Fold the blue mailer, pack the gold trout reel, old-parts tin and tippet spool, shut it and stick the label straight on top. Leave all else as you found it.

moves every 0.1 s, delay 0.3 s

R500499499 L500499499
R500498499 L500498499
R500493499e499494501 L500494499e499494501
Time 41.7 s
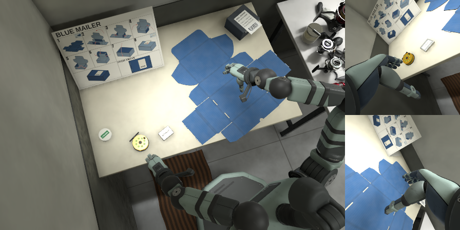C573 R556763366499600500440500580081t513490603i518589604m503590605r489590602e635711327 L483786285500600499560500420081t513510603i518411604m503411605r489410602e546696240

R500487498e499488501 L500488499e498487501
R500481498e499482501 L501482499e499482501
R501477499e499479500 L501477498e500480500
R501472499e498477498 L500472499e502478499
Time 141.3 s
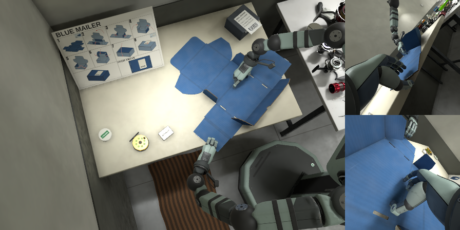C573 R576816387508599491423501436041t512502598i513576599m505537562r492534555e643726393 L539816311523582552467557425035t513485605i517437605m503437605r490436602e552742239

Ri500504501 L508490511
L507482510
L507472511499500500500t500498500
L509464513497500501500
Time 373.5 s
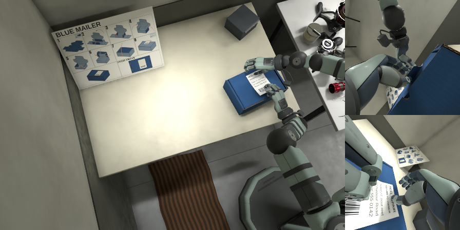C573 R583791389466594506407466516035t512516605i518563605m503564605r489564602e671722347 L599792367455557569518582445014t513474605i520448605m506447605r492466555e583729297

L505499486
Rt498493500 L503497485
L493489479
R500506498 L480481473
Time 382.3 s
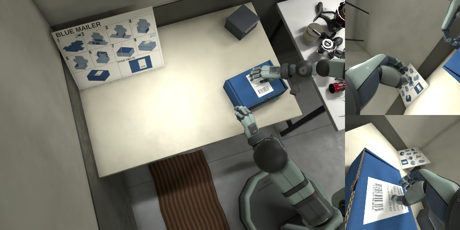C573 R588792379467594506407466516034t512516604i518563605m503564605r489564602e675713348 L561773337455556569518582445014t513474605i520448605m506447605r492466555e564700281

R488506492t500499500
R494507494t498500499
hold
hold
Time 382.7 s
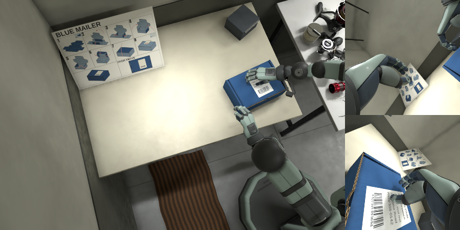C573 R583792377466594506407466516035t515516605i518563605m503564605r489564602e673713347 L561773337455557569519582445014t513474605i520448605m506447605r492466555e563700281

R500505498
R502500494t500499501e506499502
R505495490e507492502
R507499487e505495502
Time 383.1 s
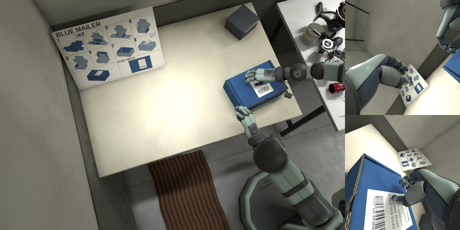C573 R582792376466594506407466516035t513516604i518563605m503564605r489564602e671714346 L561773337455556569518582445014t513474605i520448605m506447605r492466555e563700281

R507506488
R505508492
hold
Rt504496501
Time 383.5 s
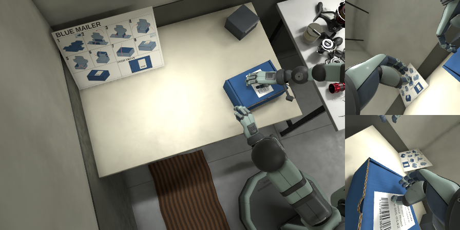C573 R583792372466594506407466516035t512516604i518563605m503564605r489564602e673711347 L561773337455557569519582445014t513474605i520448605m506447605r492466555e563700281

R502504498t505494501
R507498500t505493501
R512494503t505492501
R514499505500501500500t503493501
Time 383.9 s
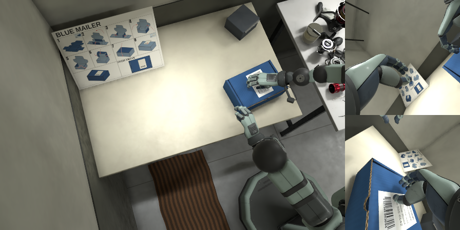C573 R584792371466594506407465516031t510520604i518563605m503564605r489564602e674711347 L561773337455556569518582445014t513474605i520448605m506447605r492466555e563700281

R513506505t499499500
R509508503t498502500
Rt496499500
Rt495496500
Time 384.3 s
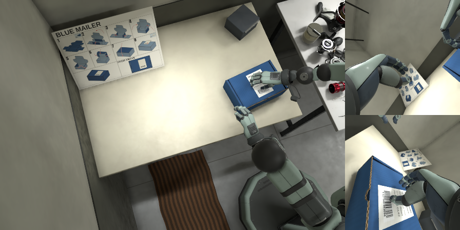C573 R588792373466594506408466516036t516514605i518563605m503564605r489564602e676709348 L561773337455557569519582445014t513474605i520448605m506447605r492466555e563700281

R503504502t494495500
R507498504t493494501
R512493506t493492501
R515498506t495493501
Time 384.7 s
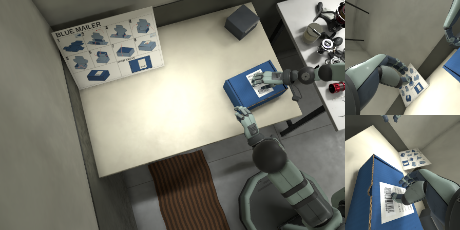C573 R589793373466594506407466516031t517520604i518563605m503564605r489564602e677710349 L561773336455556569518582445014t513474605i520448605m506447605r492466555e563700281

R514507505t500499500
R509508502t502501500
Rt501499500
Rt500495500
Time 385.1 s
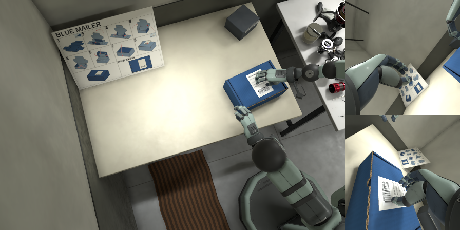C573 R594792375466594506408466516036t510515605i518563605m503564605r489564602e680708350 L561773337455557569518582445014t513474605i520448605m506447605r492466555e563700281

R501504500t500494501
R503498495t500493501
R506494490t499492501
R507499487t500493501
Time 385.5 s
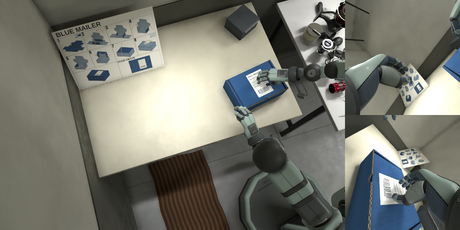C573 R595792376466594506408466516031t513520604i518563605m503564605r489564602e681709350 L561773337455556569518582445014t513474605i520448605m506447605r492466555e563700281

R506506487t500499500
R504508492t500502500
hold
Rt504498501
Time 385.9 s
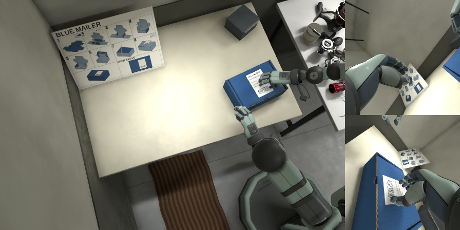C573 R597792372466594506408466516037t511514605i518563605m503564605r489564602e683706350 L561773337455557569518582445014t513474605i520448605m506447605r492466555e563700281

R499504497t505496501
R494499495t506496501
R489494492t506495501
R486499492t505496501
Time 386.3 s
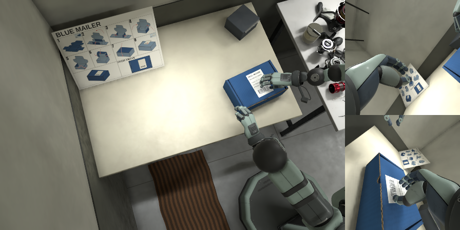C573 R598792372466594507407466516032t509518604i518563605m503564605r489564602e683706350 L561773337455556569518582445014t513474605i520448605m506447605r492466555e563700281

R487506492t500499500
R493507495t498501500
R498507497t498501500
Rt499501500
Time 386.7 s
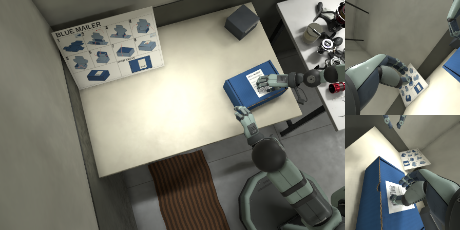C573 R593792369466594506407466516036t515514605i518563605m503564605r489564602e680706349 L561773337455557569519582445014t513474605i520448605m506447605r492466555e563700281

R498506499
R494500497
R489495494
R486500493t500501500
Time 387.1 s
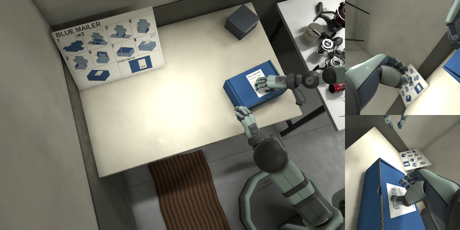C573 R592792368467594506407466516036t513515604i518563605m503564605r489564602e679707349 L561773337455556569518582445014t513474605i520448605m506447605r492466555e563700281

R488506493
R494507494
Rt501499500
Rt503498501
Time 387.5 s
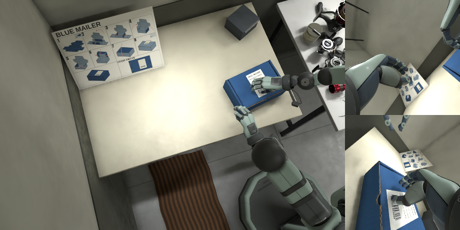C573 R587792367467594506407466516034t512516604i518563605m503564605r489564602e676707348 L561773337455557569519582445014t513474605i520448605m506447605r492466555e563700281

Rt504497501
hold
Rt504496501
hold
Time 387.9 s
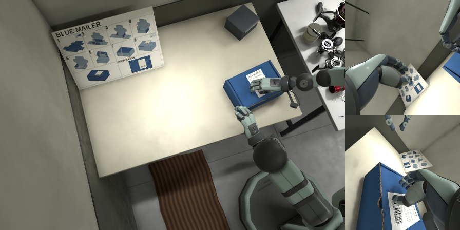C573 R587792366466594506407466516033t511517604i518563605m503564605r489564602e674708347 L561773337455556569518582445014t513474605i520448605m506447605r492466555e563700281

hold
R500493498t505491501i500504500m500503500r500503500 Lt500504500i500496500m500496500
R502481499t505487501i500507500m500506500r500506500 Lt500507500i500492500m500493500
R508472502t502491500r500506500 Lt500510500i500490500m500490500
R518473504t498498500e520481503 Lt500511500i500489500m500489500
R531476509t497502500 Lt500511500i500490500m500490500
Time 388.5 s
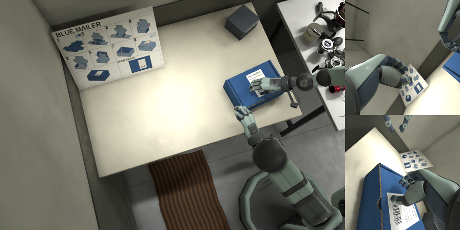C573 R586790366467594506407466516041t514512605i518565605m503565605r489565602e674707347 L561773337455557569519582445018t513476605i520445605m506445605r492466555e563700281

R540479513
R543481514
R542482514
R542481514
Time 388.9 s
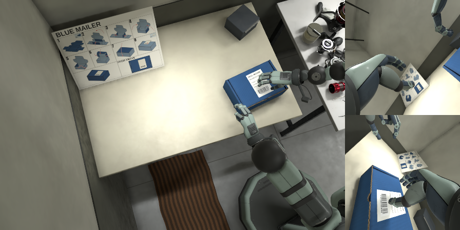C573 R596780369466594506407466516049t513508605i518570605m503569605r489570602e683698348 L561773337455556569519582445044t513489605i520432605m506432605r492466555e563700281

R543481513
R543481513
R539483512
R524489507
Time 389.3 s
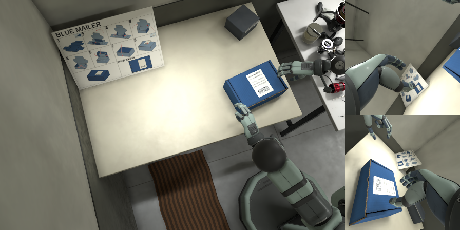C573 R614772375466594506407466516049t513508605i518570605m503569605r489570602e699690348 L561773337455557569518582445048t513491605i520431605m506430605r492466555e563700281

R508496502
hold
R499500499
hold
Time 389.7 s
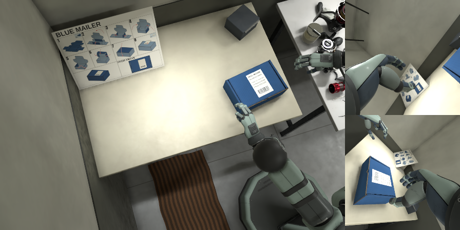C573 R627766379466594506408465516049t513508605i518570605m503569605r489570602e712685346 L561773337455556569518582445048t513491605i520431605m506430605r492466555e563700281

hold
hold
L502499498
hold
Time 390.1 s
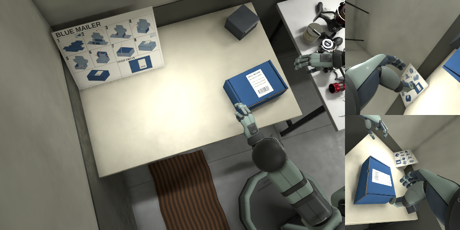C573 R627767379466594506407466516049t513508605i518570605m503569605r489570602e712685346 L561773337455557569518582445048t513491605i520431605m506430605r492466555e563700281

hold
hold
hold
hold
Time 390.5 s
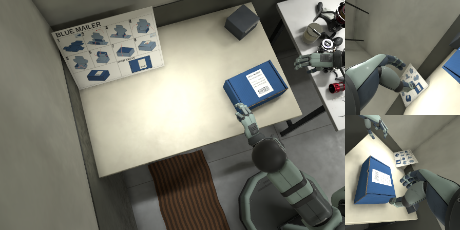C573 R627766379466594506407466516049t513508605i518570605m503569605r489570602e712685345 L561773337455557569518582445048t513491605i520431605m506430605r492466555e563700281

hold
hold
hold
hold
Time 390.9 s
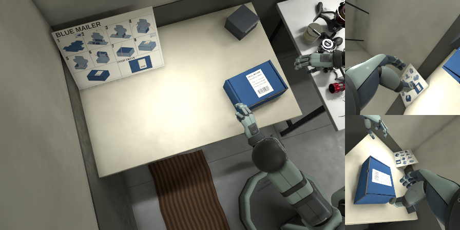C573 R627767379466594506407466516049t513508605i518570605m503569605r489570602e712685345 L562773337455557569518582445048t513491605i520431605m506430605r492466555e563700281

hold
hold
hold
hold
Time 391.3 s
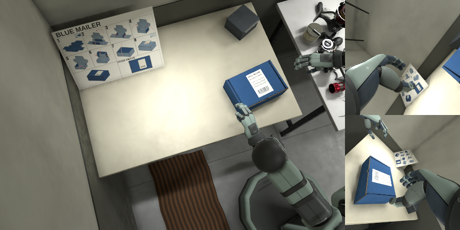C573 R627767379466594506407466516049t513508605i518570605m503569605r489570602e712685345 L561773337455557569518582445048t513491605i520431605m506430605r492466555e563700281

done
